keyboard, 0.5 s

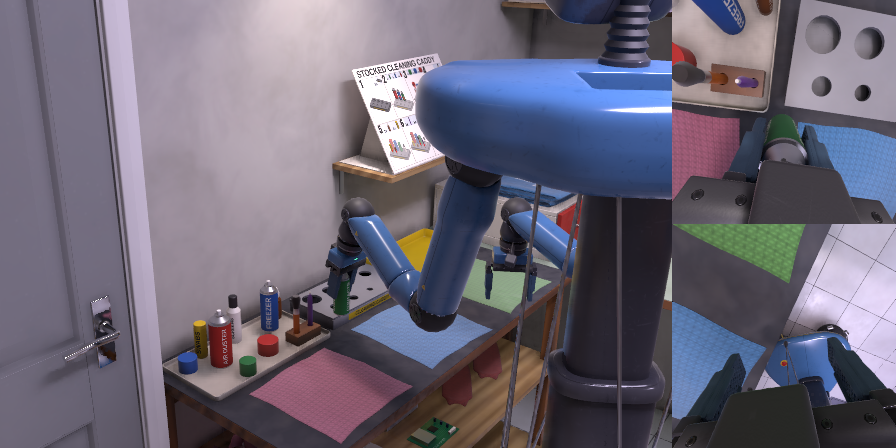R 447 846 1693, 0 100 0, 99 0 -11, 94. L 12 811 1647, -19 97 17, 69 0 72, 40. Base. Camera 938, 0 36 93, 100 0 0

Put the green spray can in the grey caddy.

L> d13 f2 w97 e5 x9
